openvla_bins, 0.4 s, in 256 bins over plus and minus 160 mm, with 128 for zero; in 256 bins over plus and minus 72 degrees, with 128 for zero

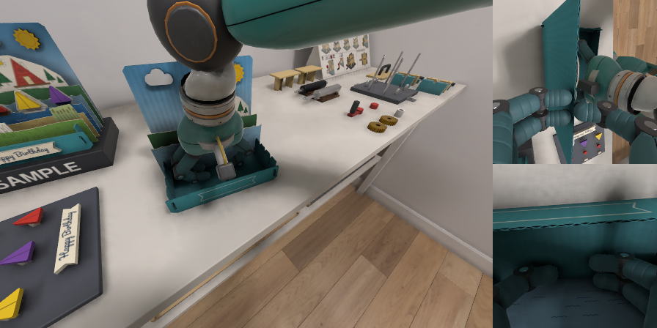R -59 14 322, -10 54 84, -92 26 -29, 32, tips 0 -25 127, 12 21 125, -12 26 130. L -75 -138 240, 16 91 38, 37 30 -88, 2, tips 0 8 124, 12 -11 128, -12 -11 129. Base. Head 11 43. Camera 229, 0 -73 -68

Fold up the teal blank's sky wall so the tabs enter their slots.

128 115 116 128 128 128 73 128 128 128 128 128 128 128 128 128 126 108 114 128 128 128 30 128 132 131 128 124 130 128 123 130 128 128 128 128 128
